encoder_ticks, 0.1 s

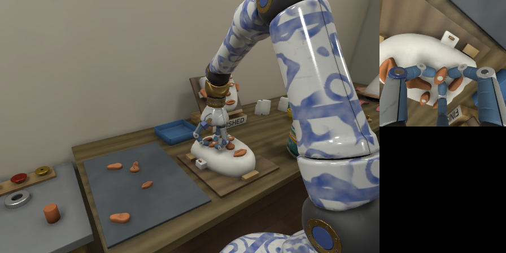R joints 15 26 -11 102 6 52 -22, 480 -183 55, 1 0 -100, 99 -12 1, 25, tips 0 -22 132, 17 10 131, -17 9 131. Torso joints 542. Base. Camera 43 309 431, 68 -60 -42, -66 -75 1
2224,2340,1928,3209,2117,2644,1803,25,0,-22,132,17,10,131,-17,9,131,542,0,0,2048

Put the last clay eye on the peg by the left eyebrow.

2223,2332,1927,3203,2115,2657,1805,27,0,-23,132,18,10,131,-18,10,132,542,0,0,2048
